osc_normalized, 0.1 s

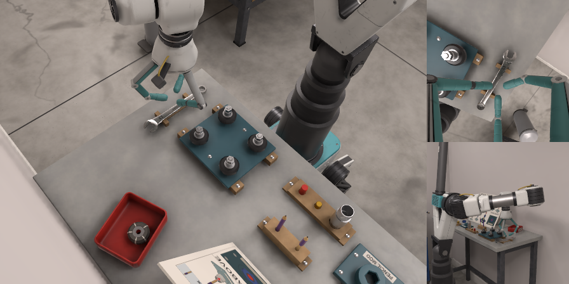R 437 -111 23, 3 -5 -100, 6 -100 5, 25, tips 0 -19 168, 16 9 167, -16 10 168. Camera 720 312 705, -36 -37 -86, -77 63 6

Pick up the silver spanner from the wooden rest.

[0.002, 0.004, -0.042, 0.000, 0.001, 0.008, 0.72, 0.000, 0.000, 0.000, 0.000, 0.000, 0.000, 0.000, 0.000, 0.000]
